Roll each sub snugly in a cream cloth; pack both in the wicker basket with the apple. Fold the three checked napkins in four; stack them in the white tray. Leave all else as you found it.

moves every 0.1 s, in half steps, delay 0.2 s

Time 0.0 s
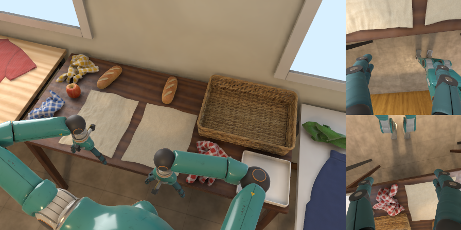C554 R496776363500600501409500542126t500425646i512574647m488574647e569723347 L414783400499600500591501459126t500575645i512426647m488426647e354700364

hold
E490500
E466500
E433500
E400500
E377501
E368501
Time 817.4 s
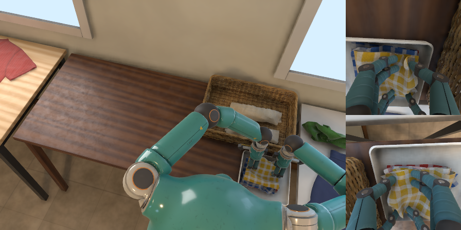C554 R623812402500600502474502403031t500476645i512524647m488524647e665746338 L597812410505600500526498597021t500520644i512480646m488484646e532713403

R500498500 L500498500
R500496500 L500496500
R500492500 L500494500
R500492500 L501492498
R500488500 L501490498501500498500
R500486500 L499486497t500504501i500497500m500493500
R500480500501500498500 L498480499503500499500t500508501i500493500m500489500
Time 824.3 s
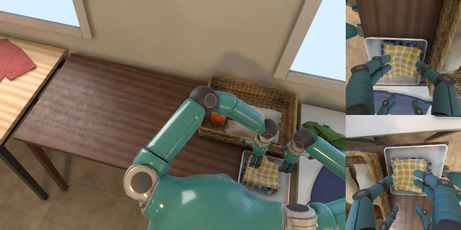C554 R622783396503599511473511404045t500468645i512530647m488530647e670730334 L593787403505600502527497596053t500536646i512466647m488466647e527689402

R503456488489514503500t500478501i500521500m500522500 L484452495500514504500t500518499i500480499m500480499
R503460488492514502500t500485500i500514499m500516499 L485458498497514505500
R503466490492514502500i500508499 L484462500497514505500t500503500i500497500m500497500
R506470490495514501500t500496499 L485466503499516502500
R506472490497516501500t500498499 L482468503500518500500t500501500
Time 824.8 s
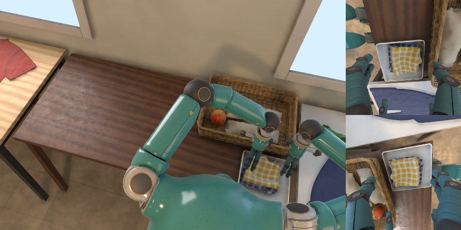C554 R622771392501600503461503408125t500428646i512570647m488571647e670725335 L589774401501600500540499592126t500574646i512427646m488427646e522681403

R505474487500516500500 L478470506500518500500
R505474487500514500500 L478472506499518502500
R507474488500514500500 L477472508499518502500
R507476488500516500500 L475472507500518500500
R507478488500516500500 L475474507500518500500
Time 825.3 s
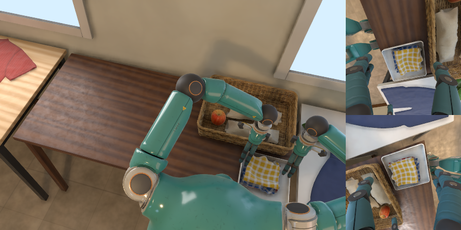C554 R624763389500600500448500414126t500425645i512574646m488574646e671720333 L583765402500600500554500584126t500575646i512426647m488426646e515677404

R508480486500516500500 L473476507500518500500
R510482487500516500500 L472478509500518500500
R510482487498514499500 L470478508500518500500
R511484485498514499500 L470482508500518500500
R512486486500516500500 L467484509500518500500
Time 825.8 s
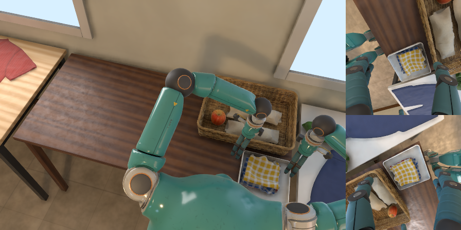C554 R626757386500600500436500423126t500425645i512574646m488574646e672715329 L576758404500600500567500574126t500575646i512426647m488426647e507673406

R512490486500516500500 L465488508499518502500
R512494486500514500500 L467490509499518502500
R510496487500512500500 L472494509500514500500
R507498492500508500500 L478496506500510500500
R505500496500504500500 L489498503500506500500
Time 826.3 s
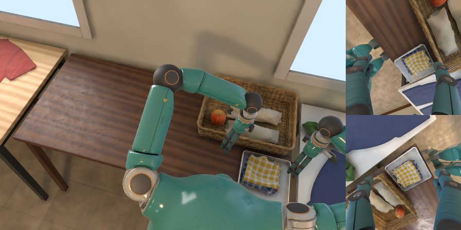C554 R629754382500600500426500433126t500425645i512574646m488574646e673711323 L568754406500600500579500561126t500575646i512426647m488426647e497672409

hold
hold
hold
hold
hold
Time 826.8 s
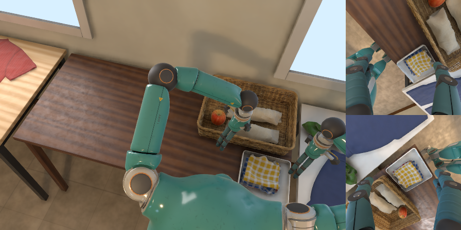C554 R630754381500600500423500436126t500425645i512574646m488574646e673710321 L565754407500600500582500557126t500575646i512426647m488426647e494671409

hold
hold
hold
hold
hold
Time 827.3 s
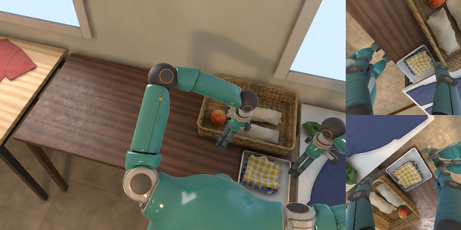C554 R630754381500600500424500436126t500425645i512574646m488574646e673710321 L565754407500600500582500557126t500575646i512426647m488426647e494671409

hold
hold
hold
hold
hold
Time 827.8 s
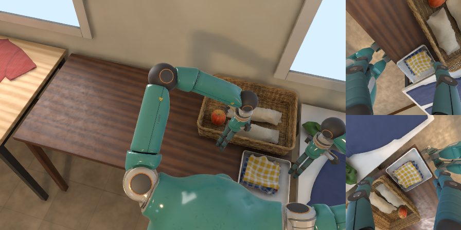C554 R630754381500600500424500436126t500425645i512574646m488574646e673710321 L565754407500600500582500557126t500575646i512426647m488426647e494671409

done
